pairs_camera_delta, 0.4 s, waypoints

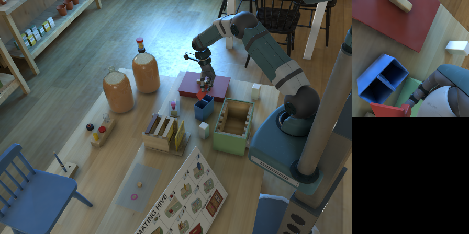R 148 -133 1560, -17 98 4, 71 10 69, 8, tips 14 31 124, 15 63 125, 6 45 62. Base. Camera 2065, -8 -67 -74

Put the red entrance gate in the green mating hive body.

position x=+28 y=+14 z=-15 rotation rx=-2.7 ry=+25.9 rz=+4.5 grip=-8 thumb thumb_x=+1 thumb_y=+10 thumb_z=-3 index index_x=+1 index_y=-10 index_z=-3 middle middle_x=+0 middle_y=+0 middle_z=+0 | base forward=+0 left=+0 turn_left=+0.0
